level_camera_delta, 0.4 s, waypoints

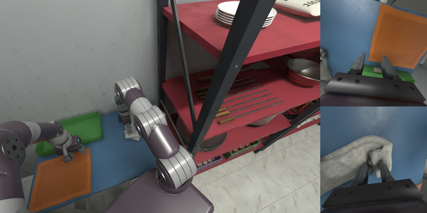R -200 781 469, 10 94 -33, 28 -34 -90, 34. L -411 674 268, 0 100 1, -93 0 -37, 48. Base. Camera 1630, 0 76 65, 100 0 0

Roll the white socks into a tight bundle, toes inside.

R491468518516500505513 L500500500500500500500 B500500500
